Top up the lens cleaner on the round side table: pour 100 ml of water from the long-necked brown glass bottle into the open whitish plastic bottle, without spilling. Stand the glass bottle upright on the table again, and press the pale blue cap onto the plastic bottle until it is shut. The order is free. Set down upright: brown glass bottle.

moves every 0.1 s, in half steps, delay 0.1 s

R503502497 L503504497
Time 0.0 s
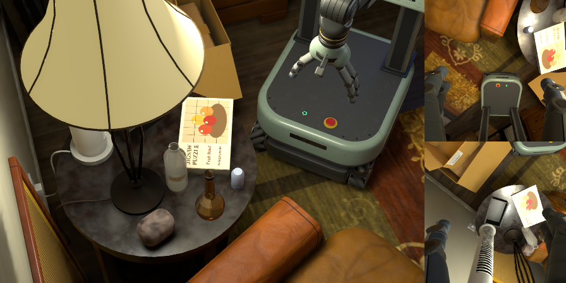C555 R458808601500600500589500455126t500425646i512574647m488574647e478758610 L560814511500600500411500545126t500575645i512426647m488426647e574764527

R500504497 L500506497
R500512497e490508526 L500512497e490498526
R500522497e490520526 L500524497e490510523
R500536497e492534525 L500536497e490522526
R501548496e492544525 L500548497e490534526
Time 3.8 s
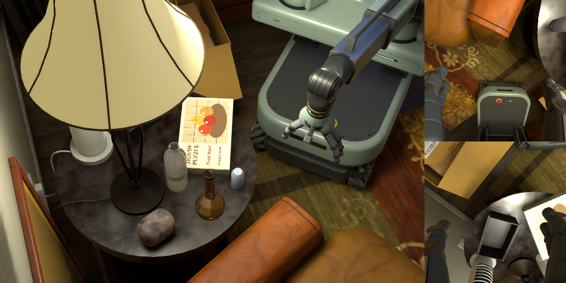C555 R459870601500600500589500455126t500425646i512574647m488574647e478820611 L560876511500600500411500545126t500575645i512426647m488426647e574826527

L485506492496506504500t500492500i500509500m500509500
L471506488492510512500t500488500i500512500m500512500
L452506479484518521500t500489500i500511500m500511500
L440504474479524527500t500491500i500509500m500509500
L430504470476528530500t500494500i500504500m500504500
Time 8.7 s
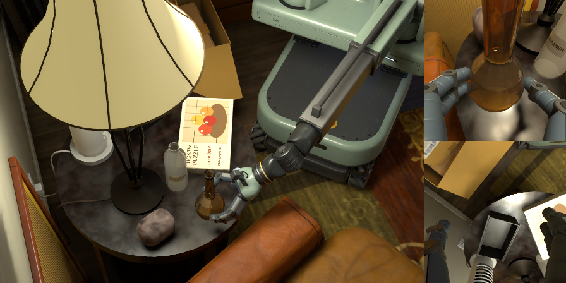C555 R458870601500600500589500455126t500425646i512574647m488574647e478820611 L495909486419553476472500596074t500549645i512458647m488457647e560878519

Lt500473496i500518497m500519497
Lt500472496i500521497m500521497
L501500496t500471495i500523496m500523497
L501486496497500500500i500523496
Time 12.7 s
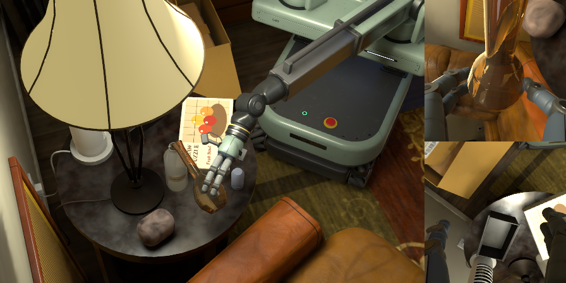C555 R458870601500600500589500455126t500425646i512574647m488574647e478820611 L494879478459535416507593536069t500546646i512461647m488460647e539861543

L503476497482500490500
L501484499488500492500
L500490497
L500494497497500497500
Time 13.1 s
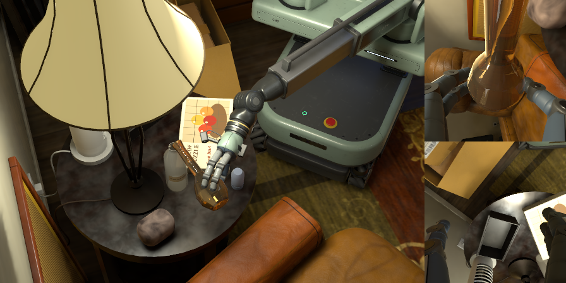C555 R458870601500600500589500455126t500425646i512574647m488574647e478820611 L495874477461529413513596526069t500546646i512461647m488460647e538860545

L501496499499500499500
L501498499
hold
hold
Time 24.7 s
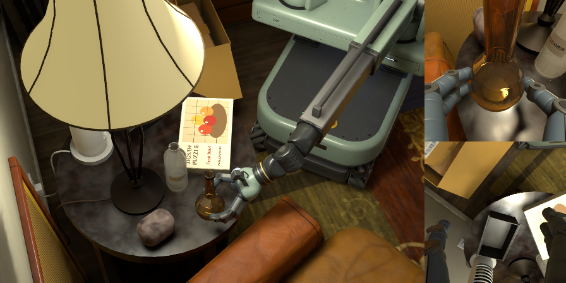C555 R458870601500600500589500455126t500425646i512574647m488574647e478820611 L495909486419553476472501596069t500546646i512461647m488460647e560878519

hold
hold
hold
hold
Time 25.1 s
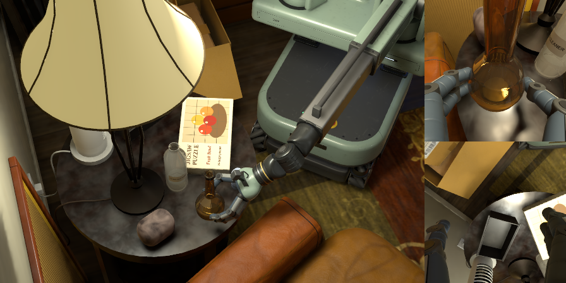C555 R458870601500600500589500455126t500425646i512574647m488574647e478820611 L495909486419553476472501596069t500546646i512461647m488460647e560878519

hold
hold
hold
hold
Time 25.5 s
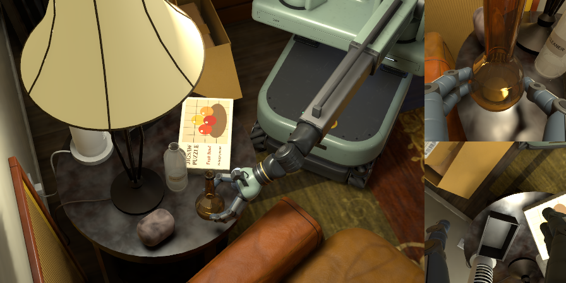C555 R458870601500600500589500455126t500425646i512574647m488574647e478820611 L495909486419553476472501596069t500546646i512461647m488460647e560878519

hold
hold
hold
hold
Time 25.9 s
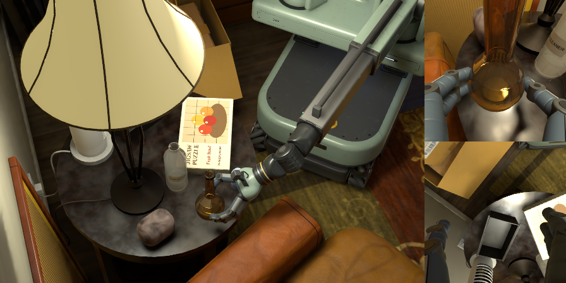C555 R458870601500600500589500455126t500425646i512574647m488574647e478820611 L495909486419553476472501596069t500546646i512461647m488460647e560878519

hold
hold
hold
hold
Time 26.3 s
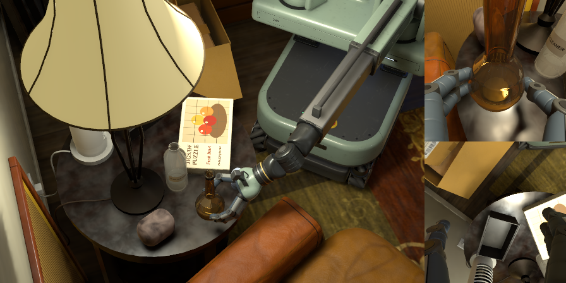C555 R458870601500600500589500455126t500425646i512574647m488574647e478820611 L495909486419553476472501596069t500546646i512461647m488460647e560878519

hold
L501482496497500497500
L500460494490500494500
L498436490479498487500
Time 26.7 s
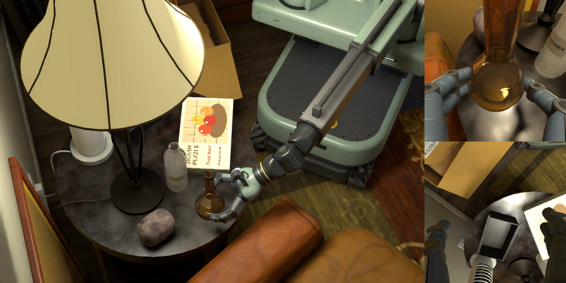C555 R458870601500600500589500455126t500425646i512574647m488574647e478820611 L495909486419553476472501596069t500546646i512461647m488460647e560878519

L497428489471498482500
L496436486465496477500
L496450486459496474500
L496460486457496473500
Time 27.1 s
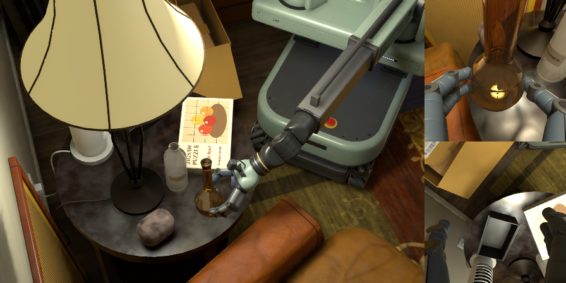C555 R458870601500600500589500455126t500425646i512574647m488574647e478820611 L494900484424556468472515595069t500546646i512461647m488460647e557868521

L497466489456496471500
L496468486456496471500
L496470486456496471500t500470494i500521496
L496472486456496471500
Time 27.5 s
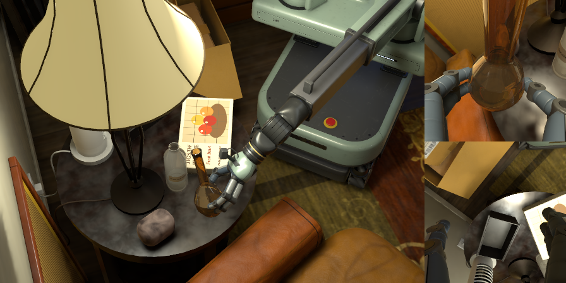C555 R458870601500600500589500455126t500425646i512574647m488574647e478820611 L494894482434558453474541587069t500546646i512461647m488460647e552862527

L496472486456496471500
L495472490456496471500
L497474492456496471500
L497478497456498471500
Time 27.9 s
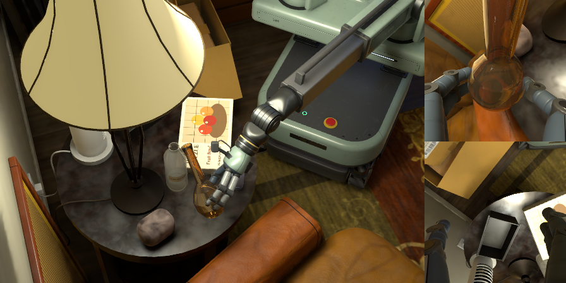C555 R458870601500600500589500455126t500425646i512574647m488574647e478820611 L494889480444555438481564574069t500546646i512461647m488460647e546860533

L499480499457500473500
L499484501463502475500
L497486503469502481500
L499492501479500487500
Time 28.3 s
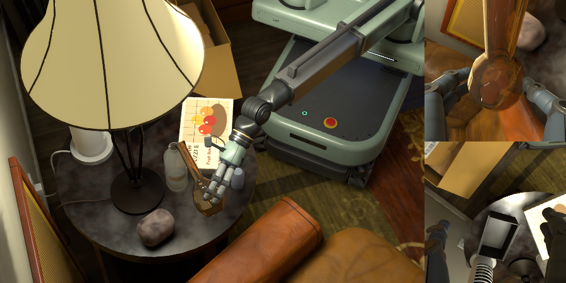C555 R458870601500600500589500455126t500425646i512574647m488574647e478820611 L493886479452547426491581558069t500546646i512461647m488460647e542861539

hold
hold
L501500499
hold
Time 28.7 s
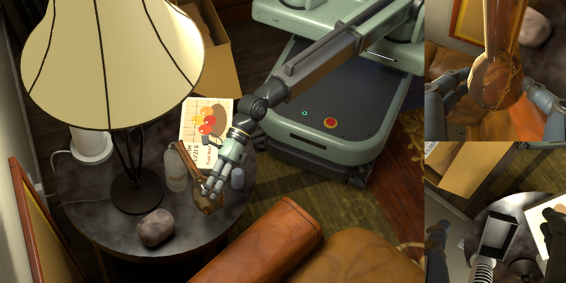C555 R458870601500600500589500455126t500425646i512574647m488574647e478820611 L493884480454543422496587550069t500546646i512461647m488460647e540862541

hold
L503494497496500496500
L504488496488502492500
L504478493479502487500
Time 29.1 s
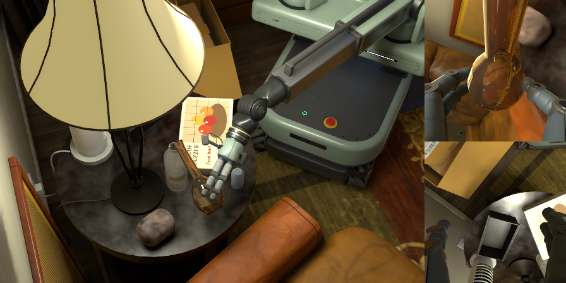C555 R458870601500600500589500455126t500425646i512574647m488574647e478820611 L493884480455543422497587549069t500546646i512461647m488460647e540862542

L505472491473502482500
L505466491472502480500
L505462491470500479500
L505462494472500480500
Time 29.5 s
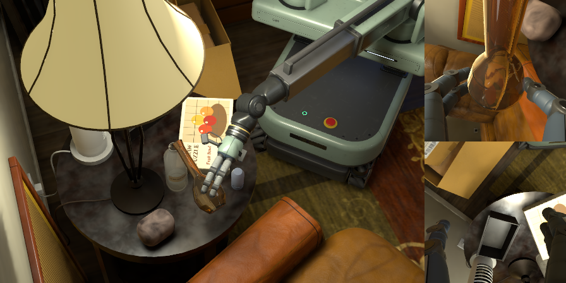C555 R458870601500600500589500455126t500425646i512574647m488574647e478820611 L494880478457537417505592539069t500546646i512461647m488460647e539861543

L504464496475500483500
L503468497478500486500
L501472499482500487500
L500476500484500488500
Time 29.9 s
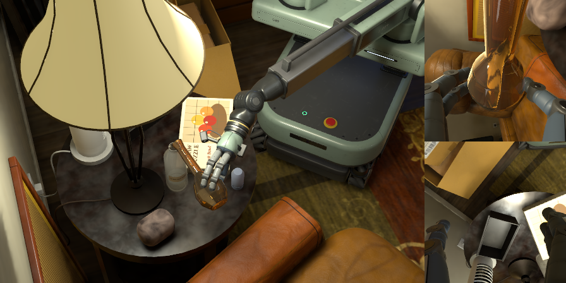C555 R458870601500600500589500455126t500425646i512574647m488574647e478820611 L494874478460529413514596525069t500546646i512461647m488460647e538860545

L500480500487500491500
L501486499490500494500
hold
hold
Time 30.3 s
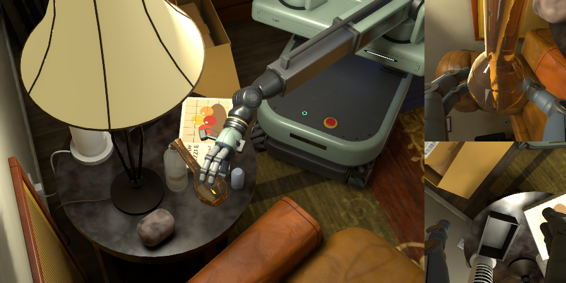C555 R458870601500600500589500455126t500425646i512574647m488574647e478820611 L494870478462524411520597517069t500546646i512461647m488460647e537860546

hold
L501500499500500500500
hold
L500502497
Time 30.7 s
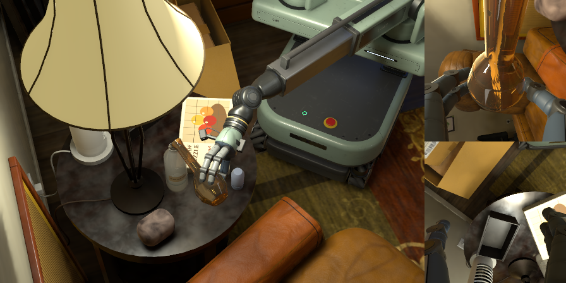C555 R458870601500600500589500455126t500425646i512574647m488574647e478820611 L494870478462523410520597516069t500546646i512461647m488460647e537860546

L500504497503500503500
L500514497509500505500
L500524500516500512500
L500538500525500517500
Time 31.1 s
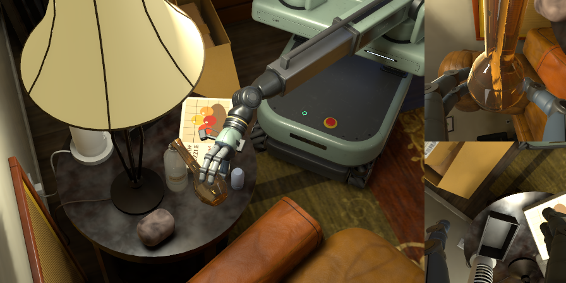C555 R458870601500600500589500455126t500425646i512574647m488574647e478820611 L494870478462523411520597517069t500546646i512461647m488460647e537860546

L500548500533500524500
L500552500538500526500
L499552501541500529500
L499546501543500530500
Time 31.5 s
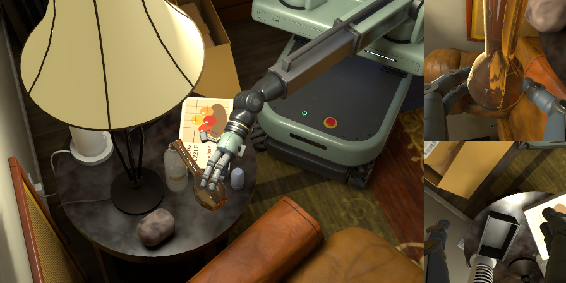C555 R458870601500600500589500455126t500425646i512574647m488574647e478820611 L494877478459532415510595531069t500546646i512461647m488460647e539861544

L500540500543498530500
L501534499544498531500
L503530500544498529500
L501528501544500529500
